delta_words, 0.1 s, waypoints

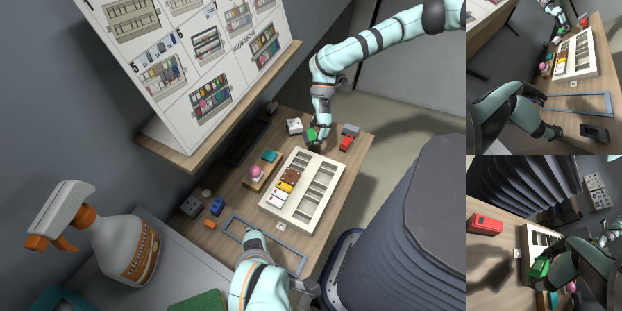R 162 588 503, -29 96 -2, 7 0 -100, 40, tips 13 12 104, 18 64 105, 3 64 105. L -21 550 153, 0 100 0, 19 0 -98, 54, tips 13 -6 104, 18 -73 105, 3 -73 105. Base. Camera 671, -11 79 61, 99 14 0

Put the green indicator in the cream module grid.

R left 3 up 1 near 4 cw 8 tipright 4 close 14t501520496i500487498m500493498 L left 1 ccw 1 open 1t500501500i500499500m500499500 B500499500
